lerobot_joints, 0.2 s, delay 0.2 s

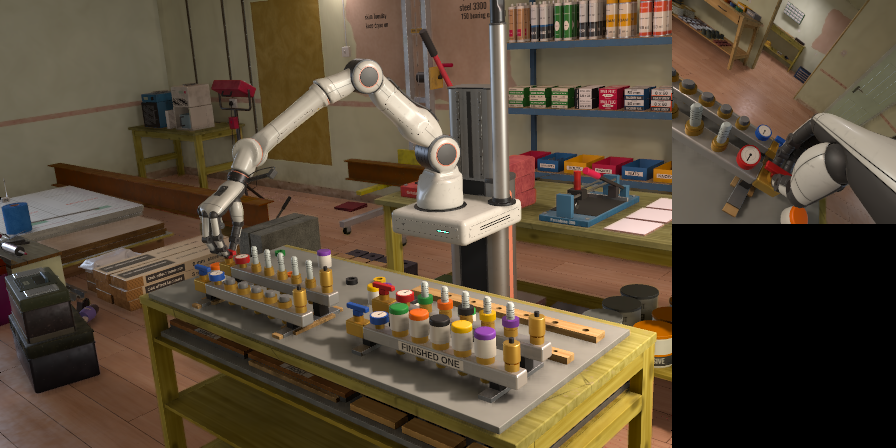R joints 24 36 86 32 32 -62, 760 -217 134, 5 5 -100, 100 0 5, 7, tips 22 51 176, 34 80 178, 9 80 177, -14 61 80, -31 59 72. Torso joints 536. Base. Camera 1916 1473 742, -66 -70 -27, -71 70 -8
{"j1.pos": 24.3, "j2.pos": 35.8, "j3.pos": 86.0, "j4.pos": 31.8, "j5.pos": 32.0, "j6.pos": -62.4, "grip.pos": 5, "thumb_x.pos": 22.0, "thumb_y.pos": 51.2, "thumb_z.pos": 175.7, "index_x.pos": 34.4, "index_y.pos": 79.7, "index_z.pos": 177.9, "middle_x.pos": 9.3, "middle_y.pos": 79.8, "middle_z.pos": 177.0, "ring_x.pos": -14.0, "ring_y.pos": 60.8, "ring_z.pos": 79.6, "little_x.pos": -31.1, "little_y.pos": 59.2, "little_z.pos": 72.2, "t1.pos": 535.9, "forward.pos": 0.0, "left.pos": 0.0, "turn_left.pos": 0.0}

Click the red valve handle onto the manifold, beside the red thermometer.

{"j1.pos": 24.3, "j2.pos": 37.0, "j3.pos": 86.7, "j4.pos": 33.7, "j5.pos": 30.8, "j6.pos": -64.1, "grip.pos": 0, "thumb_x.pos": 25.0, "thumb_y.pos": 85.2, "thumb_z.pos": 161.7, "index_x.pos": 30.4, "index_y.pos": 62.7, "index_z.pos": 170.9, "middle_x.pos": 7.7, "middle_y.pos": 63.2, "middle_z.pos": 168.6, "ring_x.pos": -14.4, "ring_y.pos": 60.6, "ring_z.pos": 79.0, "little_x.pos": -30.4, "little_y.pos": 58.9, "little_z.pos": 72.9, "t1.pos": 534.8, "forward.pos": -0.1, "left.pos": 0.2, "turn_left.pos": 0.0}
